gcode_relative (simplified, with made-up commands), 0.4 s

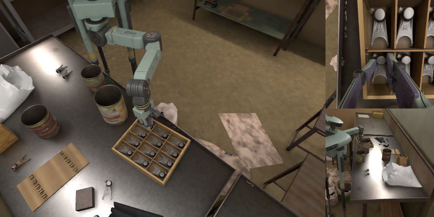R 800 235 40, 10 11 -99, 76 -65 0, 27. Base. Camera 1266 256 840, -57 6 -82, 11 99 -1

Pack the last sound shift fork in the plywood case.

G91 G1 X0.1 Y-0.6 Z16.9 A0.0 B0.2 C0.0 S20.8
